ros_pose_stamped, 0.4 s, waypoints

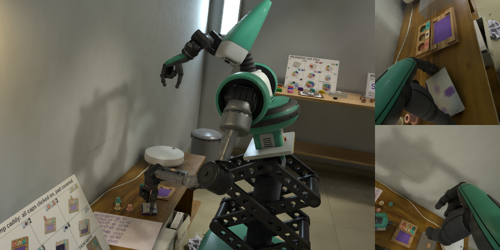R 427 57 553, 0 0 -100, 100 0 0, 24, tips 15 19 125, 15 74 126, 7 43 74, -10 40 66, -22 39 60. L 446 138 22, 3 6 -100, -43 90 4, 96, tips 15 12 123, 24 -105 124, 6 -106 125, -10 -40 66, -21 -39 59. Base. Camera -69 1556 831, 25 -93 -27, -95 -29 10
right_pose: {position: {x: 0.4273, y: 0.0571, z: 0.5529}, orientation: {x: -0.707, y: -0.707, z: 0.000, w: 0.001}}
right_gripper: {position: 0.0244}
right_thumb: {thumb_x: 0.0150, thumb_y: 0.0191, thumb_z: 0.1249}
right_index: {index_x: 0.0150, index_y: 0.0737, index_z: 0.1255}
right_middle: {middle_x: 0.0067, middle_y: 0.0434, middle_z: 0.0742}
right_ring: {ring_x: -0.0098, ring_y: 0.0402, ring_z: 0.0660}
right_little: {little_x: -0.0216, little_y: 0.0387, little_z: 0.0600}
left_pose: {position: {x: 0.4462, y: 0.1376, z: 0.0219}, orientation: {x: -0.218, y: 0.975, z: 0.027, w: 0.023}}
left_gripper: {position: 0.0960}
left_thumb: {thumb_x: 0.0151, thumb_y: 0.0123, thumb_z: 0.1230}
left_index: {index_x: 0.0240, index_y: -0.1054, index_z: 0.1244}
left_middle: {middle_x: 0.0059, middle_y: -0.1062, middle_z: 0.1253}
left_ring: {ring_x: -0.0096, ring_y: -0.0399, ring_z: 0.0661}
left_little: {little_x: -0.0210, little_y: -0.0393, little_z: 0.0595}
base: {forward: 0.0000, left: 0.0000, turn_left: 0.000}

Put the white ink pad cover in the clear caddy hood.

right_pose: {position: {x: 0.4270, y: 0.0571, z: 0.5534}, orientation: {x: -0.707, y: -0.707, z: 0.000, w: 0.001}}
right_gripper: {position: 0.0242}
right_thumb: {thumb_x: 0.0152, thumb_y: 0.0188, thumb_z: 0.1240}
right_index: {index_x: 0.0156, index_y: 0.0737, index_z: 0.1251}
right_middle: {middle_x: 0.0067, middle_y: 0.0434, middle_z: 0.0743}
right_ring: {ring_x: -0.0099, ring_y: 0.0396, ring_z: 0.0661}
right_little: {little_x: -0.0208, little_y: 0.0386, little_z: 0.0600}
left_pose: {position: {x: 0.4460, y: 0.1374, z: 0.0164}, orientation: {x: -0.214, y: 0.976, z: 0.027, w: 0.023}}
left_thumb: {thumb_x: 0.0151, thumb_y: 0.0083, thumb_z: 0.1240}
left_index: {index_x: 0.0240, index_y: -0.0984, index_z: 0.1253}
left_middle: {middle_x: 0.0060, middle_y: -0.1018, middle_z: 0.1252}
left_little: {little_x: -0.0205, little_y: -0.0384, little_z: 0.0602}
base: {forward: 0.0000, left: 0.0007, turn_left: 0.000}
